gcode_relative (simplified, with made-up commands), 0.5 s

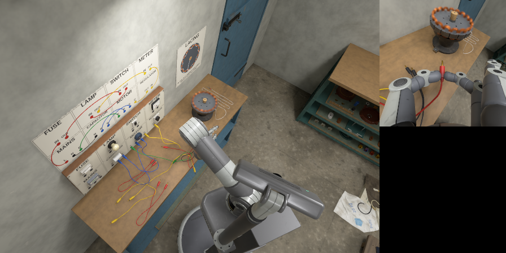R 598 -55 953, 72 -37 -58, -36 -92 14, 5, tips 0 -16 159, 30 106 172, 0 12 161, -30 94 176. Base. Camera -119 443 2381, 47 -26 -85, -38 -92 7

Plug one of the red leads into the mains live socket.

G91 G1 X3.0 Y-6.1 Z0.4 A-0.2 B-0.1 C0.0 S0.0
